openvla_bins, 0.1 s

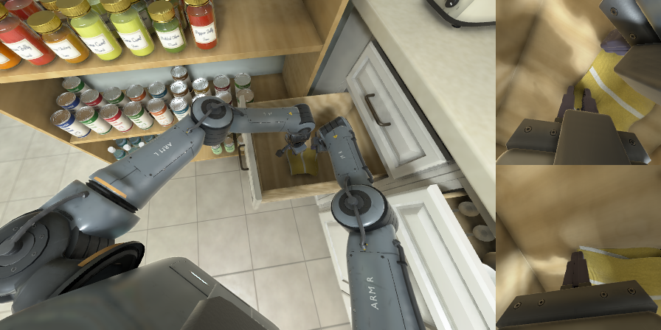R 324 -87 803, 2 15 99, 0 99 -15, 0. L 219 -75 796, 18 21 96, 46 85 -27, 18. Base. Head 31 69. Camera 1184, 0 -36 -93

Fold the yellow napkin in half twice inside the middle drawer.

128 128 128 128 129 127 0 128 128 128 128 128 128 49 128 128 128 128 128
